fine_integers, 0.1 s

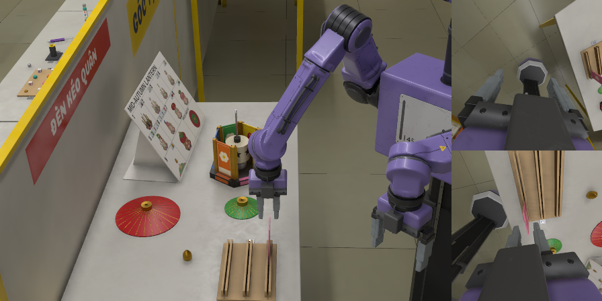R 461 -248 158, 0 0 -100, 67 -74 0, 29. L 528 181 327, 0 0 -100, 0 -100 0, 94. Base. Camera 1454 718 1239, -56 -63 -54, -73 69 -5
46057,-24772,15847,-29327,-11260,31,2876,52780,18086,32714,31412,10,4,9400,0,0,0

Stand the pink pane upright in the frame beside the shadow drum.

46022,-24763,14534,-29326,-11259,32,2876,52783,18077,32717,31413,15,8,9400,1,0,3
